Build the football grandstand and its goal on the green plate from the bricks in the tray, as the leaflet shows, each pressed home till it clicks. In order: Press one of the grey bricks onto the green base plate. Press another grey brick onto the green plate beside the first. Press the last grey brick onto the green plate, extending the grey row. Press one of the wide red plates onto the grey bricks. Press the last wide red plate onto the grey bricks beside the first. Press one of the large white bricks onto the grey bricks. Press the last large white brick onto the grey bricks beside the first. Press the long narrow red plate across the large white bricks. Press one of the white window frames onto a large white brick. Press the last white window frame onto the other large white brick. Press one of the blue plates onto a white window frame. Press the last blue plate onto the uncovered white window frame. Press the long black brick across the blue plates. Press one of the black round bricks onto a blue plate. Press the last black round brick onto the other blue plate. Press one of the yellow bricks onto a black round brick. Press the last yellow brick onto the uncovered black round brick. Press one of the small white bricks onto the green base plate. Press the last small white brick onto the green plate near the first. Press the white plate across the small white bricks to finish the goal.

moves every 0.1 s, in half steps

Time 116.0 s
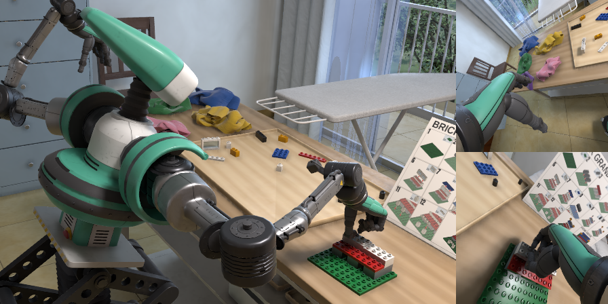C523 R588671528500600500580500560001t517535607i518558608m506543574r490540566l479539560e518630444 L403611664500600500448500414096t515512623i521394624m504394625r487393622l472396602e347630619

Rt501502497i502491496m500500499r500501498l500500498
Rt500501500i500499500m500500501r500501500l500500499
Rt500502499i500498499m500501500
Rt501509496i501495497m500500498r500500498l500501498
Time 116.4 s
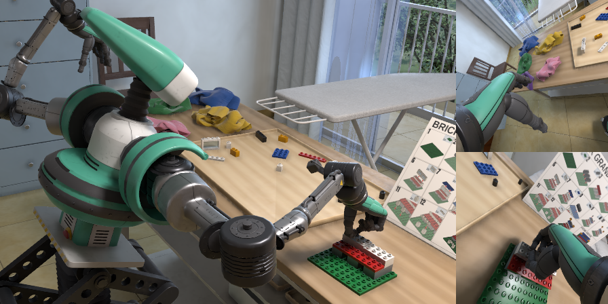C523 R588671528500600500580500560000t517536605i519555606m506544574r490541565l479539559e518630444 L403611664500600500448500414096t515512623i521394624m504394625r487393622l472396602e347630619

Rt500501501i499502501m500500501r500499501l500500501
R499498498m500500501
R498500494i499505503
R498504494
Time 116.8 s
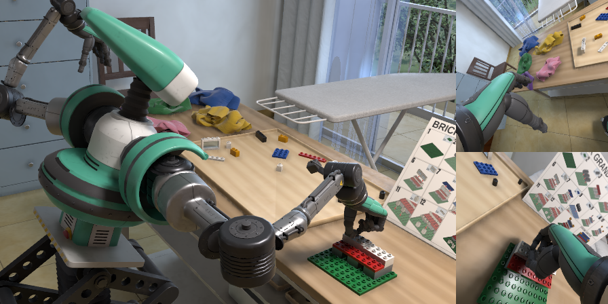C523 R588671527500600500580500560000t518537606i519557608m506544574r490540566l479539560e518630444 L403611664500600500448500414096t515512623i521394624m504394625r487393622l472396602e347630619

R499510496
R502512499
R500514500
R500518500
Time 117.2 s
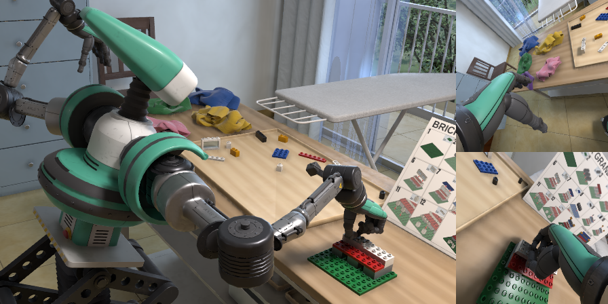C523 R588673527501600501580499560000t517537606i519557607m506544574r490540566l479539560e517630444 L403611664500600500448500415096t515512623i521394624m504394625r487393622l472396602e347630619

R499524498499500503500
R499528498
R499530498
R499532498
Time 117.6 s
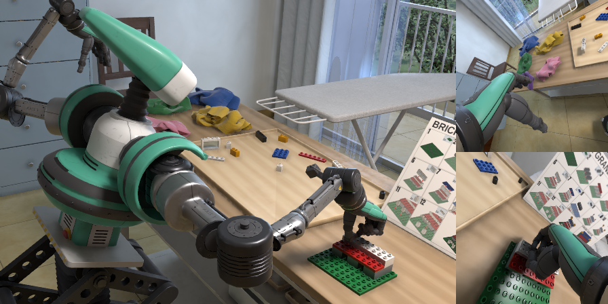C523 R588674527501600501580498560000t517537605i519556606m506544574r490540566l479539560e517630444 L403611664500600500448500415096t515512623i521394624m504394625r487393622l472396602e347630619

Rt501502500i500499501m500500499r500501499l500500499
R499518498t501505499i500497500m500500497r500500497l501500497
R499498498t502508497i501494498
R500488500t502508497i501494499m500500497r500500497l501501497
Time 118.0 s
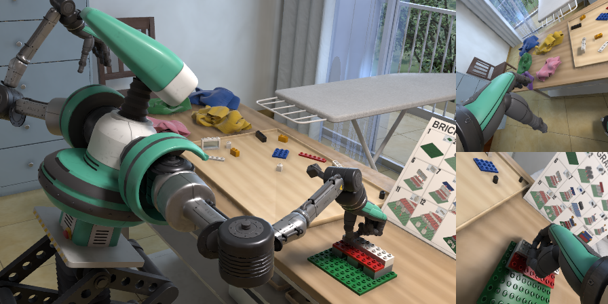C523 R588673527500600500580500560000t518542603i520553604m506544571r491540564l479539557e517630444 L403611664500600500448500414096t515512623i521394624m504394625r487393622l472396602e347630619

R500486500t501505498m500500497r500500497l501500497
Rt499495503i499504503m500500502r500500502l500500502
Rm500500502r499501503l500500502
Rr499501504l500500502
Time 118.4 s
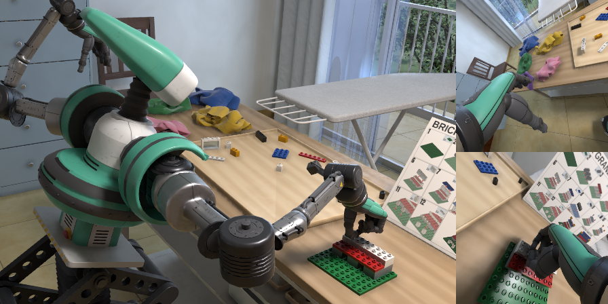C523 R588672527500600500580500560000t517538606i519556607m507544572r490540565l479539558e518630444 L403611664500600500448500414096t515512623i521394624m504394625r487393622l472396602e347630619

R500500500m500500502r500500502l500500502
Rt500499500i499501500
R500496500t500498500i499502500m500500502
R500492500i500502500
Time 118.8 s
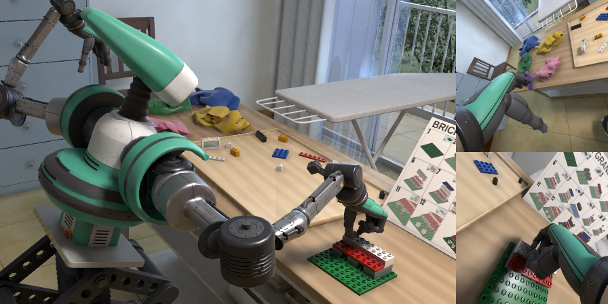C523 R588672527500600500580500560000t517536606i518558608m507544574r490540566l479539559e518630444 L403611664500600500448500414096t515512623i521394624m504394625r487393622l472396602e347630619

R500488500
R500486500
R500480500
R500474500
